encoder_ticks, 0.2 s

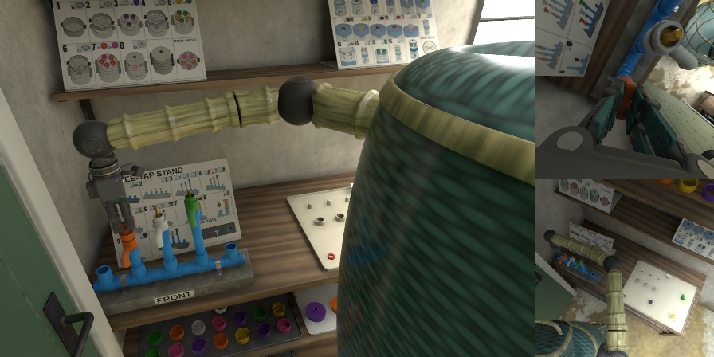R joints 91 -17 84 67 -86 -85 -9, 642 434 259, -1 0 -100, -100 -6 1, 14. Torso joints 774. Base. Camera -90 328 722, 81 -34 -48, -41 -91 -4
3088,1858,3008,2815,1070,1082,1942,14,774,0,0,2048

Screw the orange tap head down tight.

3084,1858,3001,2815,1068,1091,2236,0,775,0,0,2048
